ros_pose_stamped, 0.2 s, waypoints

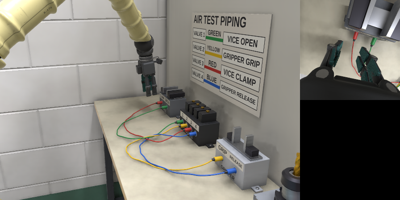R 858 14 110, 15 4 -99, -35 -93 -9, 51. Base. Camera 96 -991 479, 57 76 -32, 79 -61 -1
pose: {position: {x: 0.8581, y: 0.0137, z: 0.1100}, orientation: {x: -0.980, y: 0.182, z: -0.068, w: 0.035}}
gripper: {position: 0.0509}
base: {forward: 0.0000, left: 0.0000, turn_left: 0.000}

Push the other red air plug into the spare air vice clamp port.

pose: {position: {x: 0.8401, y: 0.0218, z: 0.1365}, orientation: {x: -0.964, y: 0.180, z: -0.173, w: 0.097}}
gripper: {position: 0.0532}
base: {forward: 0.0001, left: 0.0000, turn_left: 0.000}
